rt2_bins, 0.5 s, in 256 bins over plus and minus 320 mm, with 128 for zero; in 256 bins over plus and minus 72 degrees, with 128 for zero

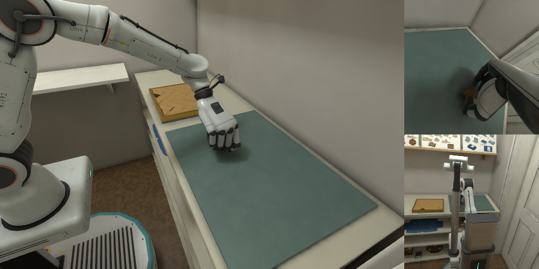R 669 -33 862, 0 0 -100, 25 -97 0, 16, tips 24 40 155, 24 93 157, 9 61 105, -14 57 94, -30 56 84. Base. Camera 398 -493 1326, 31 73 -61, 92 -39 0

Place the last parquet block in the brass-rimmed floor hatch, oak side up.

0 128 128 128 128 128 128 239 128 129 128 128 126 128 128 128 128 128 128 128 128 128 128 128 128 128
